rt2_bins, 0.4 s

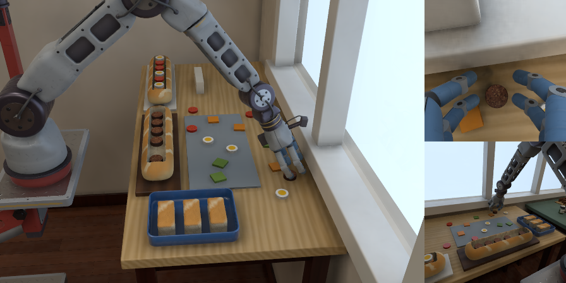R 979 -21 42, 47 -6 -88, -13 -99 0, 47, tips 18 -32 146, 18 31 146, -18 31 147, -18 -31 147. Base. Camera 651 -1032 779, 8 84 -54, 100 -9 0

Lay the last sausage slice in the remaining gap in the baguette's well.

0 130 127 118 128 128 128 160 128 128 128 128 128 128 128 128 128 128 128 128 128 128 128
